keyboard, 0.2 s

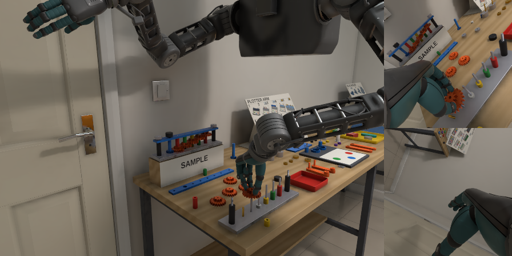R -322 -84 663, -87 44 21, -16 15 -98, 96, tips 15 -12 123, 21 106 124, 4 106 125, -13 107 122. L 169 359 730, 0 100 0, 35 0 -94, 21, tips 15 -27 124, 24 -64 126, 6 -62 125, -10 -43 56. Base. Camera 451, 0 23 97, 100 2 0

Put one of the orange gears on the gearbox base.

L> f13 x15
